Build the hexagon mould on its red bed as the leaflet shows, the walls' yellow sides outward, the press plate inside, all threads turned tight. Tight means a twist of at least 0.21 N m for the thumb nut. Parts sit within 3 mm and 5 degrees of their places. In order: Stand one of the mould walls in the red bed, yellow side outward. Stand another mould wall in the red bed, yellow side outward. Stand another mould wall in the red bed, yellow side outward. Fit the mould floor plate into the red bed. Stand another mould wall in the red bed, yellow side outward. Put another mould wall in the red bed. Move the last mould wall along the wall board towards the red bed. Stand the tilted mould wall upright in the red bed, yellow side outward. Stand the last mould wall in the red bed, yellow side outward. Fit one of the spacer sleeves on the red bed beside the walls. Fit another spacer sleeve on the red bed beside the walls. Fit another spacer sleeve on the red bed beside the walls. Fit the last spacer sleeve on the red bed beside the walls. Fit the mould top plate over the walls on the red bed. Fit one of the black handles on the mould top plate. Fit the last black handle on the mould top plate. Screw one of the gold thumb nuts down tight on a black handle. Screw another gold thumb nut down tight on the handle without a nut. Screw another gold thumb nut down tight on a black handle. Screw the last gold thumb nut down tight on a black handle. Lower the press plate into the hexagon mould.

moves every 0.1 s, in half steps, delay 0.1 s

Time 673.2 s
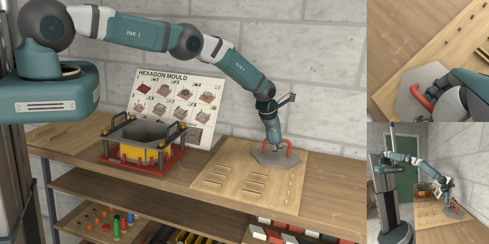C520 R591618526542558570496578437024t515527624i521566625m504565625e500524470

Rt500503500i500496500m500495500
Rt500503500i500496500m500495500
Rt500503500i500496500m500495500
Rt500503500i500496500m500495500
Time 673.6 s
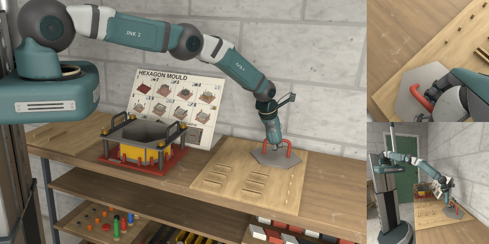C520 R591618526542558570496578437015t515530624i521561625m504559625e500524470

Rt500503500i500496500m500495500
Rt500504500i500495500m500495500
Rt500501500i500495500m500495500
R500498500t500503499i500497499m500499499
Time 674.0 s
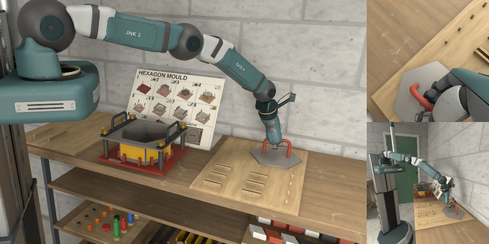C520 R591618526541558570496578437006t516534624i521557626m504552625e500524470

Rt501514495i499491495m500497497
Rt503526488i499482491m500494495
Rt504531483i499477488m500491494
Rt503525486
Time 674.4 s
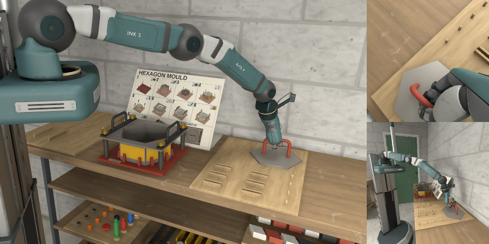C520 R591618527541558570496578437000t517545620i522555624m504548621e500525470

Rt503523489i497478489m501494498
R499490494t503520490i499477489
R498478496t503521489i499476488m501494498
R501464496t502522488i498474487m500493497
